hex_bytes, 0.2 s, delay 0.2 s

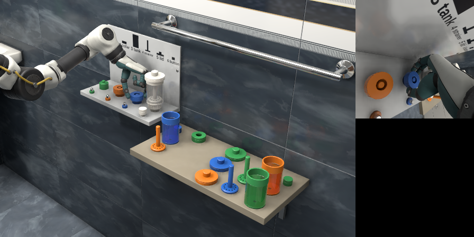R -128 670 1464, 5 97 -25, 98 1 22, 41, tips 14 18 124, 24 74 125, 6 75 125, -9 40 60, -21 40 54. Base. Camera 760, 1 46 89, 100 -2 0

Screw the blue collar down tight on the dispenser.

7FA7FF7FF8008008007A38008008008008008008008008008017FF81A7FC800818800800800
